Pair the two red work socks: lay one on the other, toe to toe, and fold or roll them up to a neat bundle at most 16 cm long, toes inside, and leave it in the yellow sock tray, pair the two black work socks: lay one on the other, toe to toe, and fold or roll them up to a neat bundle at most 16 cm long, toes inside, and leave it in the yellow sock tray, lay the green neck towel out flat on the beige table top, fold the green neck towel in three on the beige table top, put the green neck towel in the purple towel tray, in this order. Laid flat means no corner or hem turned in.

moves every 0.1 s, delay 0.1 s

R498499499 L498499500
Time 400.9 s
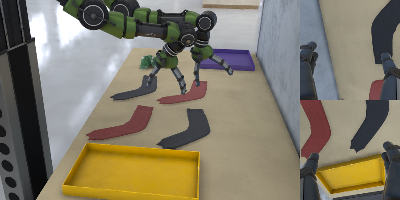C526 R517640569500600500594500467126t500425646i512574647m488574647e451561548 L567635585545588484417548529126t500575645i512426647m488426647e475573617

B499502500
B498509499
B495518498
B492527497
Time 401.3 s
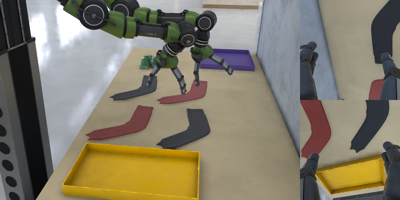C526 R517640570500600500594500467126t500425646i512574647m488574647e451561549 L567635586545588484417548529126t500575645i512426647m488426647e475573619

L499499504 B490535496
B488543496
L499499503 B486550495
B484555494
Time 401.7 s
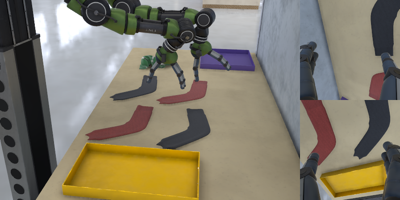C526 R518640585500600500594500466126t500425646i512574647m488574647e452561563 L568635601545588484417548530126t500575645i512426647m488426647e476573632

B484559493
B483562494
B483563494
B482563493
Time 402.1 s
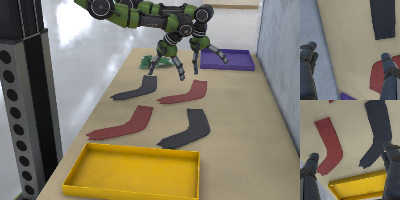C526 R520640608500600500593500464126t500425646i512574647m488574647e453561586 L570635623544588483418548532126t500575645i512426647m488426647e478573655

B483562493
B483560494
B485555494
B486550495
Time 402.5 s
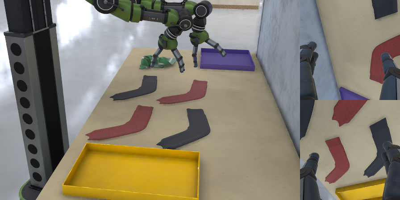C526 R522640632500600500593500462126t500425646i512574647m488574647e455561612 L573635646544588482419548533126t500575645i512426647m488426647e481572680

B488544495
B490536496
B492528497
B494519498
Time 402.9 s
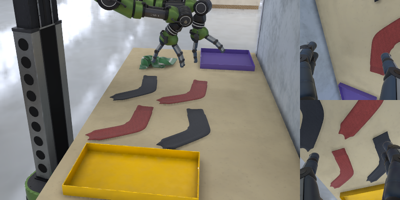C526 R524640648500600500592500461126t500425646i512574647m488574647e456561630 L575635662544588481419548534126t500575645i512426647m488426647e484572698

B497510499
hold
hold
hold
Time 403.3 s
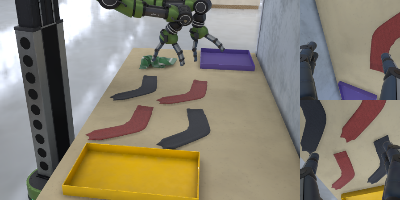C526 R524640651500600500592500461126t500425646i512574647m488574647e457561635 L575635665544588481419548534126t500575645i512426647m488426647e485572703

hold
hold
hold
hold
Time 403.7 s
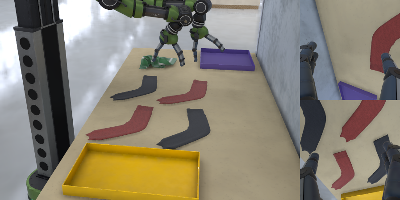C526 R524640651500600500592500461126t500425646i512574647m488574647e457561635 L575635664544588481419548534126t500575645i512426647m488426647e484573703

hold
hold
R498499498500501499500t500501500i500499500m500499500 L499499500500499500500t500499500i500501500m500501500
R500500495496508497500t500509500i500491500m500491500 L502498508498492500500t500491500i500509500m500509500
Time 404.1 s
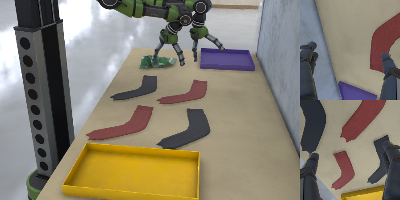C526 R524640651500600500592500461126t500425646i512574647m488574647e457561635 L575635665544588481419548534126t500575645i512426647m488426647e485572703

R502502491492517495500t500512500i500488500m500488500 L505498519496482500500t500488500i500512500m500512500
R505504485488529491500t500511500i500489500m500489500 L509497532494470500500t500489500i500511500m500511500
R506505480485538489500t500510499i500490499m500490499 L512497543492461501500t500489500i500511500m500511500
R504504479485546487500t500511500i500489500m500489500 L511497549491455502500t500489500i500511500m500511500
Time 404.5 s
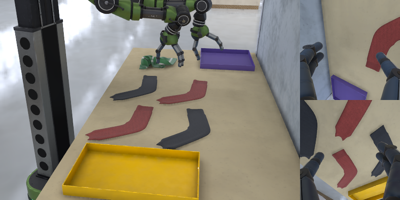C526 R526641648505599489581490442107t500437646i512561647m488561647e453565634 L578635672547587488414549513107t500563646i512438647m488438647e485573705

R501501480487550488500t500511500i500489500m500489500 L509497552490452504500t500489500i500511500m500511500
R496499484491552488500t500512500i500488500m500488500 L504497552490451506500t500489500i500511500m500511500
R492496488494553489500t500511500i500489500m500489500 L500497551489450508500t500489500i500511500m500511500
R488494493499553490500t500511500i500489500m500489500 L495497548488451509500t500489500i500511500m500511500
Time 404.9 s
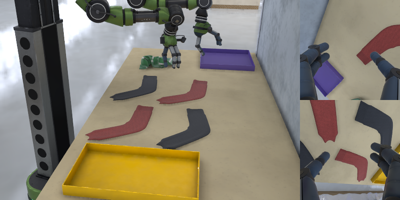C526 R526641641506595471534471411080t500451646i512548647m488548647e444574633 L581634689545589504419542459081t500550646i512451647m488451647e486574713

R485492498503553490500t500511500i500488500m500488500 L492497546488451511500t500489500i500511500m500511500
R483489503508552491500t500512500i500488500m500488500 L488497543487452513500t500489500i500512500m500512500
R483487508511552491500t500512500i500488500m500488500 L486496540487453514500t500488500i500512500m500512500
R484484513516550492500t500501500i500499500m500499500 L484494535486455515500t500488500i500512500m500512500
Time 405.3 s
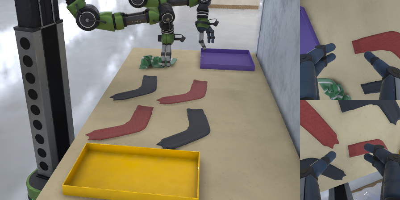C526 R522639641498596473472473408054t500464646i512535647m488535647e433583631 L579634705527596512452524416055t500537646i512464647m488464647e486575721

R485482517518547492500t500507498i500494499m500494499 L484492531486457515500t500496499i500503499m500503499
R488482517518540493500t500504500i500496500m500496500 L486492525487463514500t500489497i500509498m500509498
R491484515516531495500t500507499i500495499m500495499 L489493519489471511500t500497499i500502499m500502499
R495490509510519497500t500514497i500489498m500489498 L493495511493483507500t500490498i500508499m500508499
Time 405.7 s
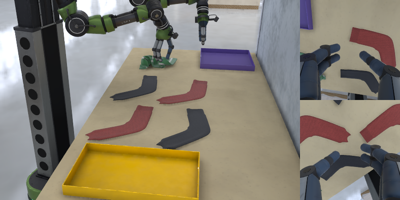C526 R518633647498600494427494432041t500471645i512529647m488529647e421589630 L574632716505600504495504400035t500526644i512474646m488474646e486576728

Rt500503500i500498500m500498500 Lt500501501i500501501m500501501
Rt500508498i500493499m500493499 L498498500499498501500t500497500i500503500m500503500
Rt500494502i500503501m500503501 Lt500503502i500499501m500499501
Lt500502501
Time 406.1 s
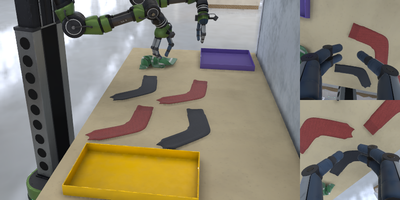C526 R517631649500600500419500441027t500479644i512523646m488523646e418590630 L573631718500600500505500400028t500523645i512477646m488477646e486576731

hold
hold
R498499500
R497499500 L497498500
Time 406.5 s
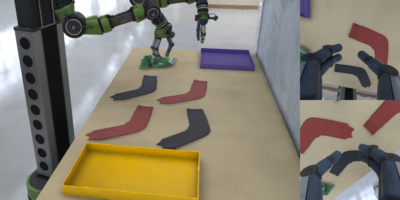C526 R517631649500600500419500441036t500473646i512526646m488525646e418590630 L573631718500600500505500400031t500525645i512476647m488476647e486576731

R497499499
R497499499
L498498499
hold
hold
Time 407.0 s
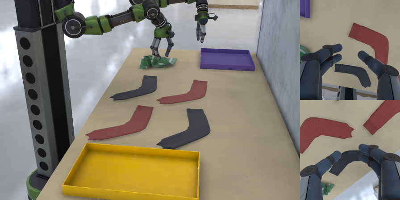C526 R517631649500600500419500441036t500473646i512526646m488526646e417591630 L573631718500600500505500400031t500525645i512476647m488476647e485576731

hold
L499500499
R499503499e501504500 L499503499e502503500
R499509499e501510500 L498509500e502509500
R498517499e501517500 L498516500e501517500
R498523500e501522500 L498523500e501521500
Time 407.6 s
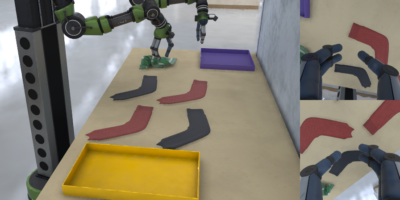C526 R517632648500600500419500441036t500473646i512526646m488526646e417592630 L573632717500600500505500400031t500525645i512476647m488476647e485577731

R498529500e500525500 L499529499e502524500
R499531500e500526500 L499531499e502525500
R499530499e501526500 L499528499e502525500
R499527499e501526500 L498526499e502525500
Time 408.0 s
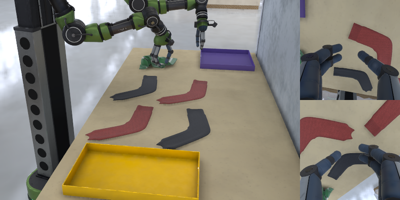C526 R517642649500600500419500441036t500473646i512526646m488526646e417600630 L573642718500600500505500400031t500525645i512476647m488476647e485585731

R499526499e501526500 L498525500e502525500
R498526500e501526500 L498526500e502525500
R498524500e501526500 L499524500e502525500
R499525500e501526500 L499524499e502525500
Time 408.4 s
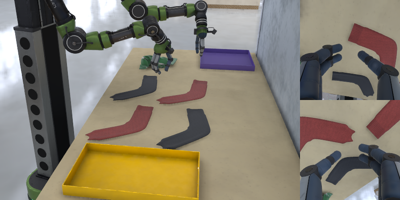C526 R517651648500600500419500441036t500473646i512526646m488526646e417609630 L573651718500600500505500400031t500525645i512476647m488476647e485594731

R499525499e501526500 L499524499e502525500
R499526499e501526500 L498525499e501525500
R499525499e501526500 L498525499e501525500
R499526500e501526500 L498526500e501525500
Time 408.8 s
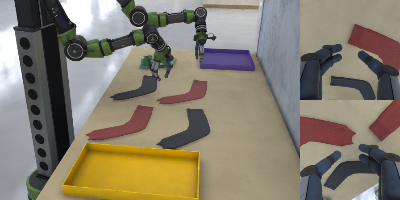C526 R517660648500600500419500441036t500473646i512526646m488526646e417618630 L573660718500600500505500400031t500525645i512476647m488476647e485603731

R499526500e501526500 L499526500e502525500
R499525500e501526500 L499525500e502525500
R499524499e501526500 L499524499e502525500
R498523499e501526500 L498523499e501525500
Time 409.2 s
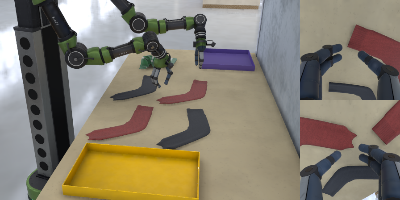C526 R517669649500600500419500441036t500473646i512526646m488526646e417627630 L573669718500600500505500400031t500525645i512476647m488476647e485612731

R498521499e501526500 L498520499e501525500
R498515500e502521500 L498514500e502521500
R499508500 L499507500
hold
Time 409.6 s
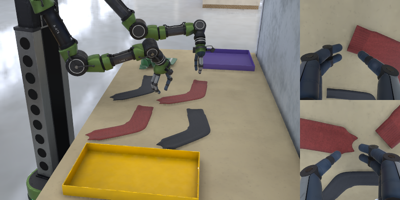C526 R516677648500600500419500441036t500473646i512526646m488526646e417636630 L573677718500600500505500400031t500525645i512476647m488476647e485621731

hold
hold
hold
R499507498 L500506498
R499514497 L501514497
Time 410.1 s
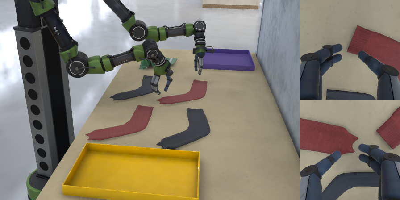C526 R517677649500600500419500441036t500473646i512526646m488526646e417637630 L573677718500600500505500400031t500525645i512476647m488476647e485622731

R499523497501501499500 L501523496
R500527497 L501527495
R500527497 L501526496
R500523498 L501522497
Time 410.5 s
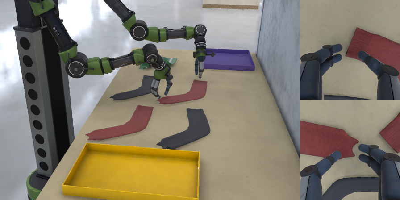C526 R517684648500600501419500441036t500473646i512526646m488526646e416637629 L574684717500600500505500400031t500525645i512476647m488476647e486622730

R499516499 L500516498
R499511499 L499511499
hold
R498504499
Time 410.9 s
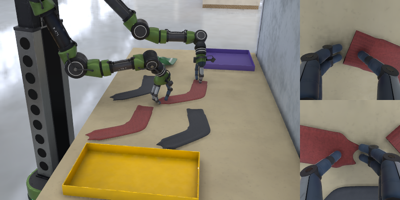C526 R517690648501600501419501442035t500473645i512526646m488526646e416637629 L574690716500600500505500400031t500524645i512476647m488476647e488620730

L498503500
hold
Ri500501501 Lt500502501
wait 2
R499504500t500504500i500496500m500495500 L498503499t500496501i500505500m500505500
R500504500 L498503498t500496500
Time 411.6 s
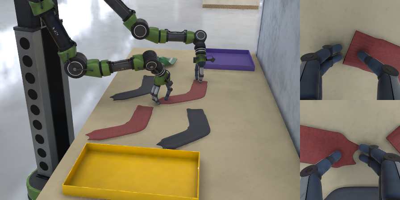C526 R517690647501600501419501442036t500473645i512526646m488526646e416637629 L574690716500600499505499400031t500524645i512476647m488476647e488620730

R501504501t500504500 L499503497t500496500i500505500m500505500
R502503502t500504500i500496500m500495500 L499503497t500495500i500505500m500505500
R502503503t500504500m500496500 L499503496i500505500m500505500
R502503503t500504501i500497501m500496500 L498503496t500496501i500505500m500505500
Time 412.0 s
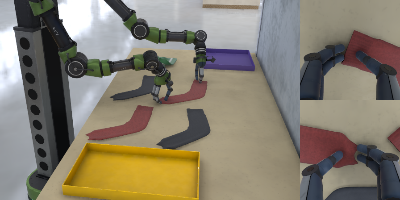C526 R518690648501600501419501442027t500478645i512522646m488521646e417637629 L574690715500600499505499400021t500520645i512482647m488482647e488620730

R502503503t500503501i500497501m500495500 L498503496t500497501i500505500m500505500
R502503503t500503501i500497501 L498503496t500497501i500505500m500505500
R503503503t500504500i500496500m500495500 L498503496t500496501i500505500m500505500
R503503503t500504500i500496500m500495500 L498503496t500496501i500505500m500505500
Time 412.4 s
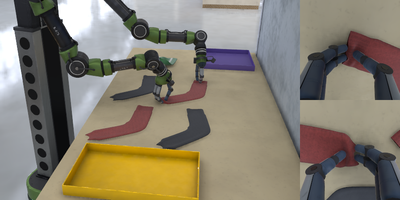C526 R519690649501600501419501442016t500484645i512518646m488515646e418637630 L574690713500600499505499400009t500514645i512487647m488487647e488620729

R503503503t500503501i500496501m500495500 L498503496t500497501i500505500m500505500
R502503503t500503501i500497501m500495500 L498503496t500496501i500506500m500505500
R502503502t500502501i500497501m500495500 L498503496t500496501i500506500m500506500
R501503502t500503501i500496501m500495500 L498503497t500496500i500506499m500506499
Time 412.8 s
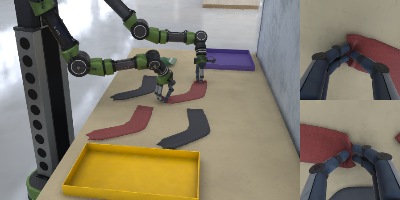C526 R521690650501600501419501442004t500490644i512512646m488510647e420636630 L574690712501600500505500400000t500508645i512492647m488492647e488620729

Rt500503501i500496501m500495500 Lt500501500i500508499m500507499
Rt500503501i500496501m500494500 Lt500495498i500507497m500507497
Rt500504500i500495500m500493499 L498504499t500486493i500513494m500513494
Rt500501500i500494500m500492499 Lt500478488i500518490m500518490
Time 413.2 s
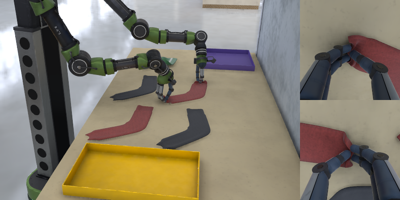C526 R521690651501600501419501442000t500493646i512509647m488508648e421635630 L574690711501600500505500400000t500508646i512494648m488494648e488620728

Rt500500499i500493499m500496498 Lt500476486i500520489m500520489
Ri500492499
Rt500511495i500492496m500489495 Li500518490
Rt500519491i500487493m500483492
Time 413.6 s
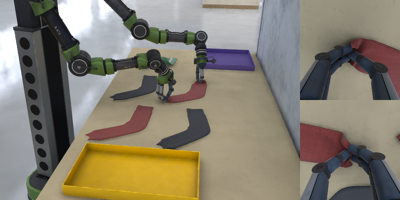C526 R521690650501600501419501442000t500491646i512505647m488507648e421635630 L575690711500600500505500400000t500506645i512496647m488494647e488620728

Rt500526486i500483490m500478489
R498503499 L498501500
R498495499 L498493500
R498484499 L498483500
R498469499 L498468500
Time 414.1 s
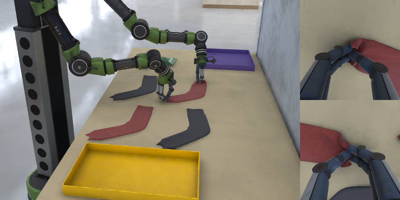C526 R521690651501600501419501442000t500493645i512504646m488505647e420636630 L574690711500600500505500400000t500506645i512496646m488494647e488620728

R498457499 L498457500
R497457499 L497457500
R498465499 L497465499
R499478499 L498478499
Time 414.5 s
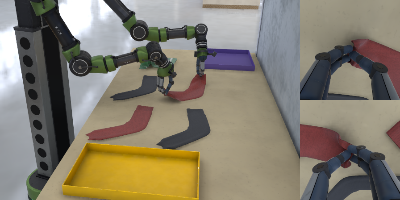C526 R521678650501600501419501442000t500493645i512504646m488505647e421635630 L574678711500600500505500400000t500506645i512497646m488494647e486622728

hold
hold
hold
hold
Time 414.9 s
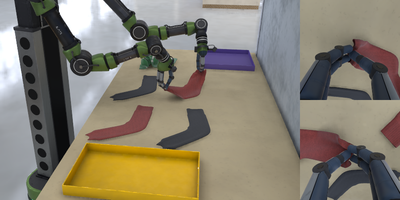C526 R521673650501600501419501442000t500493645i512504646m488505647e422635630 L574673711500600500505500400000t500506645i512497646m488494647e487621728

hold
hold
hold
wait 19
R494490492 L494490492
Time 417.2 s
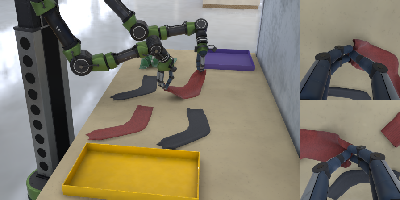C526 R521673650501600501419501442000t500493645i512504646m488505647e422635631 L574673711500600500505500400000t500506645i512497646m488494647e487621728

R488481482 L489480482
R480470467 L480469468
R473465455 L473464457
R468466444 L466465447
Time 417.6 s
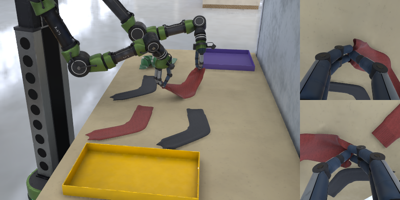C526 R517667644501600501419501442000t500493645i512504646m488505647e420636629 L570667705500600500505500400000t500506645i512497646m488494647e484623726

R464471438 L463471441
R462479434499499501500 L461479437
R461485433 L460485435500499500500
R460491432 L460490434
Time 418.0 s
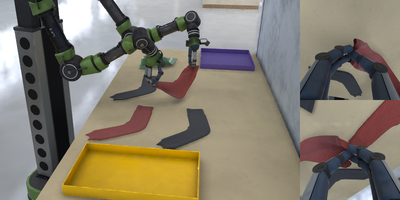C526 R505657624501600501419501441000t500493645i512504646m488505647e413638623 L558657685500600500505500400000t500506645i512497646m488494647e477628719

R459496431 L459495434
R459499431 L458498434499499501500
R459500431500499501500 L458499434
R460500431 L458499434
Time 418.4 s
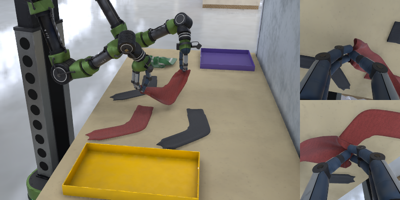C526 R491656601501600501419501441000t500493645i512504646m488505647e406640618 L543656663500600500507500400000t500506645i512497646m488494647e469632712

R460500431 L459499434
R461502433499500500500 L460501436500499500500
R462504436 L461504439
R464509441498500499500 L463509444
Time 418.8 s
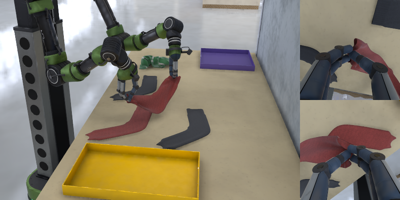C526 R477656578501600501420502440000t500494645i512504646m488505647e401641613 L529656641500600501507501400000t500506645i512497646m488494647e462633704

R466513447498501499500 L465513449
R468517453498501498500 L467517455
R469519459 L468519461
R468522471 L468522473
